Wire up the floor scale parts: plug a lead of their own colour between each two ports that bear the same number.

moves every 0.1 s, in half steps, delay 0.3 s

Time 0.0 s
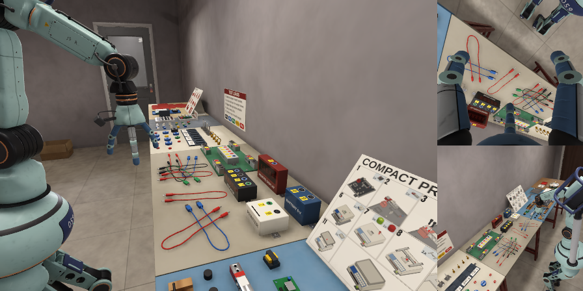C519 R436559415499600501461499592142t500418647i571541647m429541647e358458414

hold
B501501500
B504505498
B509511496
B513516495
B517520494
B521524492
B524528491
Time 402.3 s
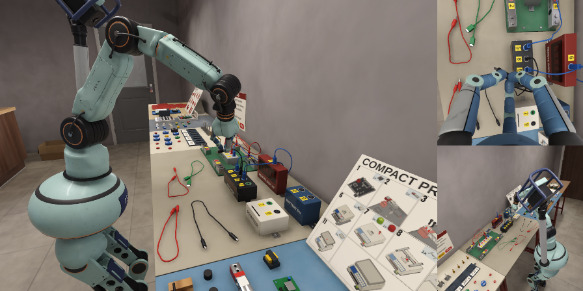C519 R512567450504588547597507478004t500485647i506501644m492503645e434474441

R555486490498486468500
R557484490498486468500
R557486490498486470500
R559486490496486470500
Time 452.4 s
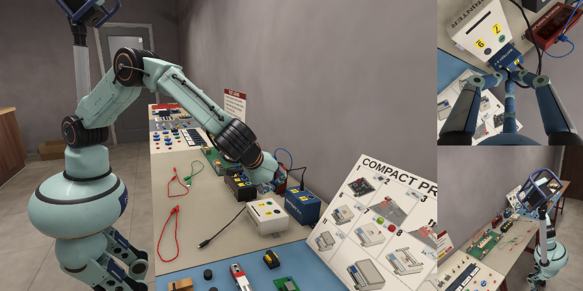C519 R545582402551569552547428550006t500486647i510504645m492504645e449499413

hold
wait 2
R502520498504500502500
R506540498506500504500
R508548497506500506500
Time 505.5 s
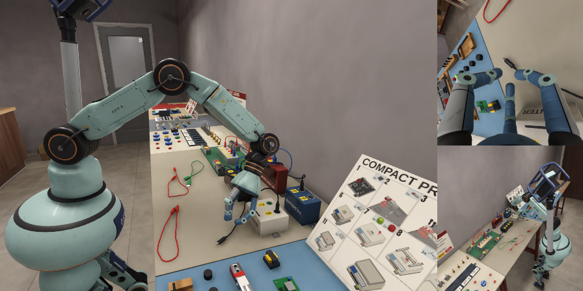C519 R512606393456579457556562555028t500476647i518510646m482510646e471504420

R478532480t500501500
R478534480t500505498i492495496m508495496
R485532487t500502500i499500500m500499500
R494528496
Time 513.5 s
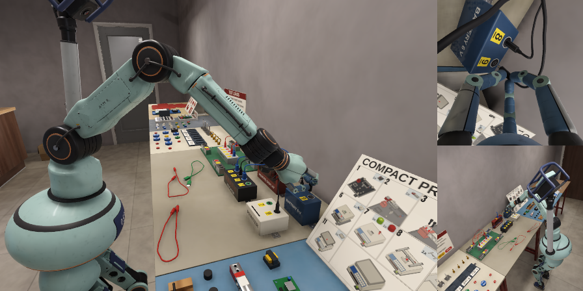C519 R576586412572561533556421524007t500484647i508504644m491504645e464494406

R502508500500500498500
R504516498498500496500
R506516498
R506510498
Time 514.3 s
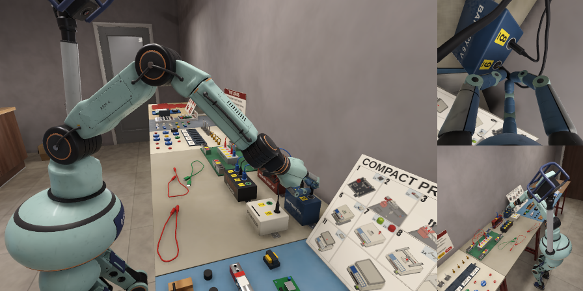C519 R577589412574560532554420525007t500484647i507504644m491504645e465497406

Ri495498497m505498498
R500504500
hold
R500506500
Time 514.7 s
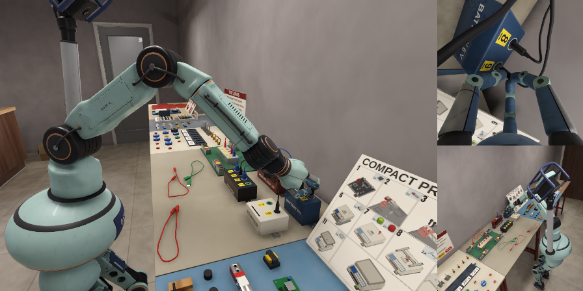C519 R578590411574559532554420524006t500484647i507505644m492505645e466497405

hold
hold
hold
R498506500
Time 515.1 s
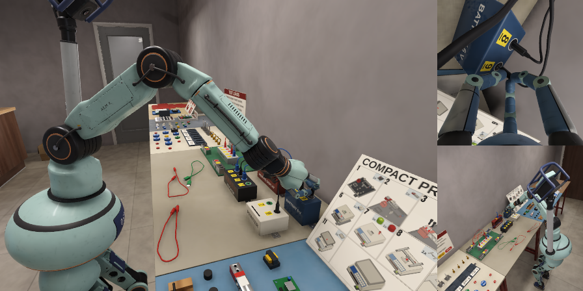C519 R578590412574559532554420524006t500484647i507505644m492505645e466498405

R496506500
hold
hold
hold
hold
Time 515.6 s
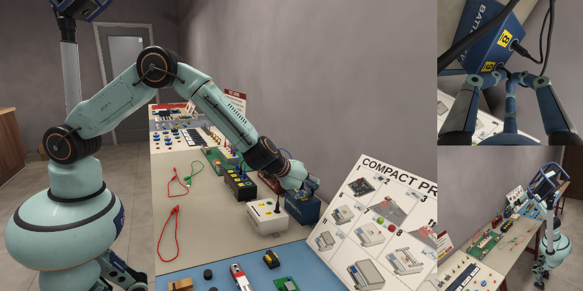C519 R577590411574559532554419524007t500484647i507506644m492506645e466497405

hold
R500504502500500502500
R500504502497500510500
R500502500493500517500
R502500500490500519500
R504500500492500519500
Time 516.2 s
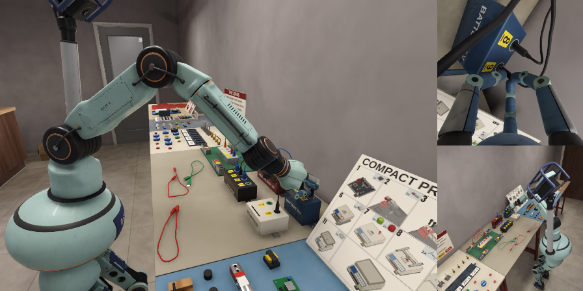C519 R577590412572562532556421525007t500484647i507506644m492506646e466497406

R502502500495500514500
hold
hold
hold
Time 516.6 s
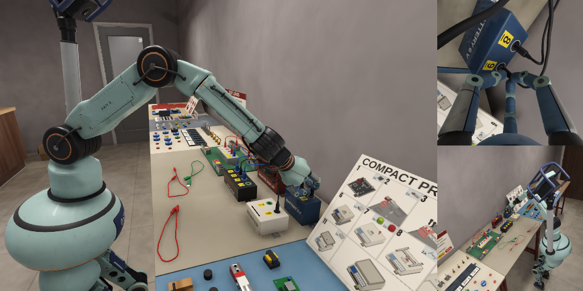C519 R577590412564571529565430529007t500484647i507505644m492505645e466497407

R502504502495500508500
R502504502493500517500
R504504502492500521500
R504504500490500519500
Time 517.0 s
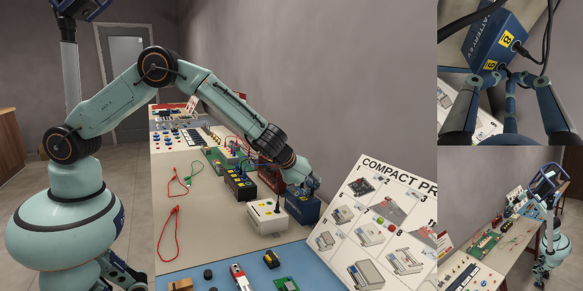C519 R577590412563573528566431530007t500484647i507506644m492505646e466498407

R502506498493500511500
R500506500498500506500
hold
hold
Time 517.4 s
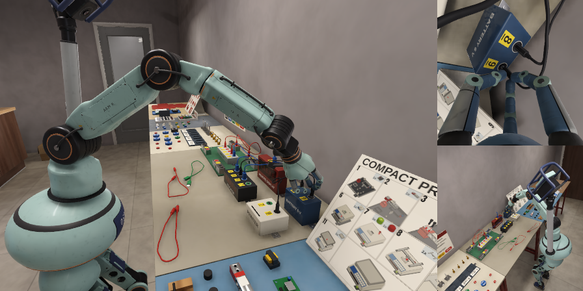C519 R577590412552582523575443534007t500484647i508505644m491505646e468500408

hold
R498508500
R496508500
R494508500i496497498m504497498
hold
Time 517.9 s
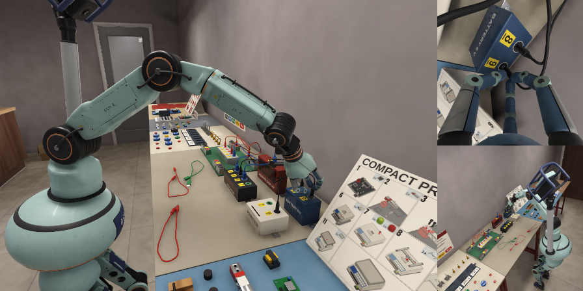C519 R577590411552583523575444534008t500484647i507506644m491506646e468500408

R496508502
hold
hold
hold
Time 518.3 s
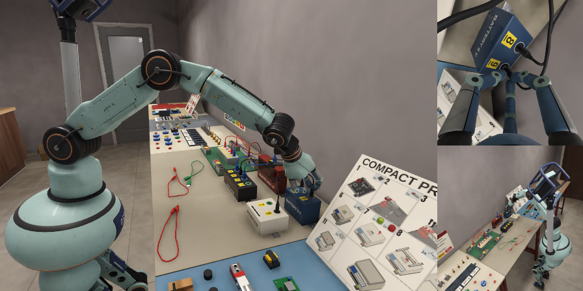C519 R576590411552583523575444534008t500484647i508506644m491506646e467499408

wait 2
R500508500498500506500
R502510500497500510500
R500512502497500510500
R500514502495500510500
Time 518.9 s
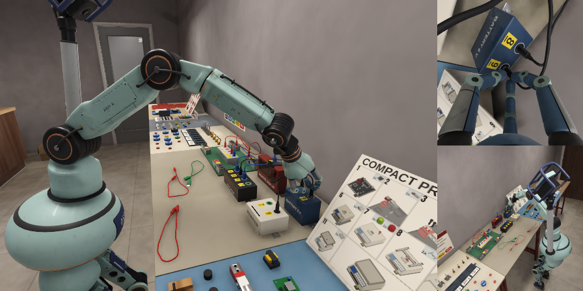C519 R576590411551583522576445534008t500484647i508506644m491506646e468499409

hold
Rm506496497
R500514498500500504500
hold
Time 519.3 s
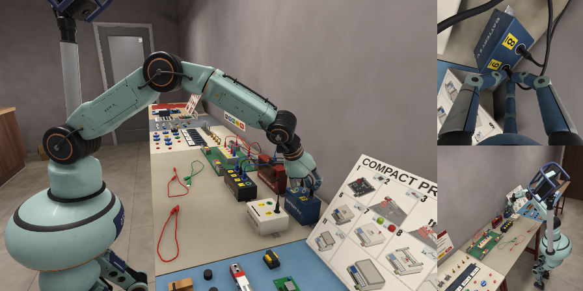C519 R576591412546586520579449536009t500484647i507506644m490506647e469501409

hold
hold
R496514500
R494516500
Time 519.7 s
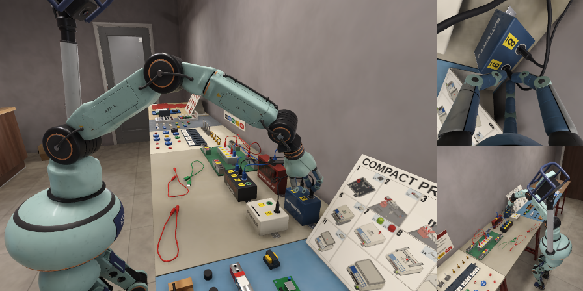C519 R576591412546587520579450536009t500484647i507506644m490507647e469501409

hold
hold
hold
hold
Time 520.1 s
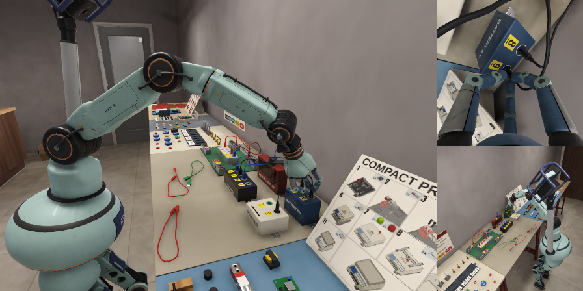C519 R575591411546587520579450536009t500484647i507507644m490507647e469501409

R498512500
R496516500
R496518500
R498518500
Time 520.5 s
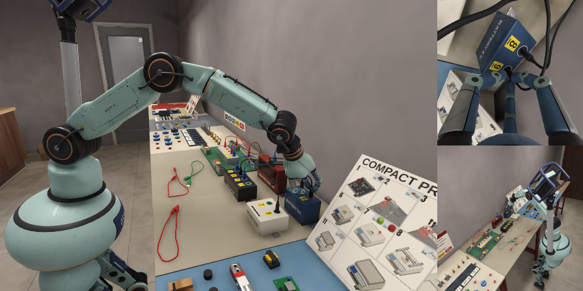C519 R575591411546587520579450536009t500484647i507506644m490507647e469501409

R498518500m508494496
Ri497496498
hold
hold
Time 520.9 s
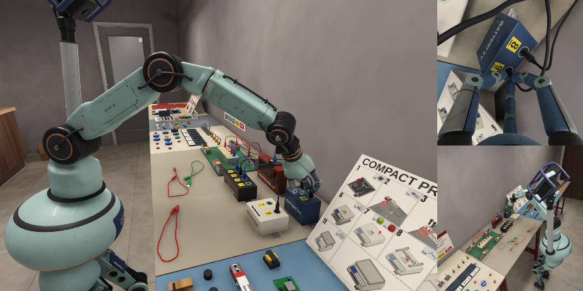C519 R575592411546586520579450536010t500484647i507507644m488508647e469501409

hold
hold
hold
hold
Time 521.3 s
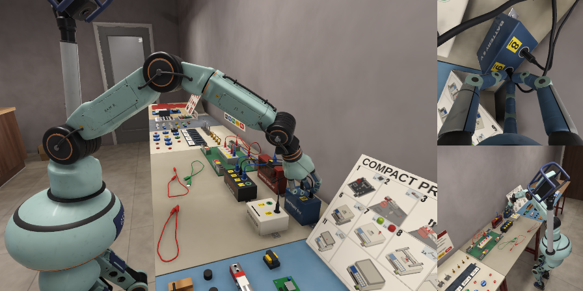C519 R575592411546586520579450536011t500484647i507507644m488508647e469501409

hold
R500518502
R502520504
hold
hold
